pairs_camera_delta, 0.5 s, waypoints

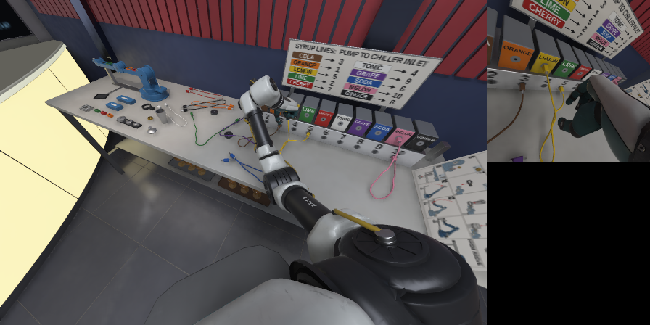R 176 -188 714, 13 54 83, 86 -49 18, 16, tips 15 26 124, 15 69 126, 7 44 74, -10 40 66, -21 39 60. Base. Head -25 48. Camera 600, 1 -64 -76

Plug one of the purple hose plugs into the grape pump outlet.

position x=-76 y=+97 z=+83 rotation rx=-25.7 ry=-8.5 rz=-26.5 grip=-1 thumb thumb_x=+0 thumb_y=+0 thumb_z=+0 index index_x=+0 index_y=+0 index_z=+0 middle middle_x=+0 middle_y=+0 middle_z=+0 ring ring_x=+0 ring_y=+0 ring_z=+0 little little_x=+0 little_y=+0 little_z=+0 | base forward=+0 left=+0 turn_left=+0.0
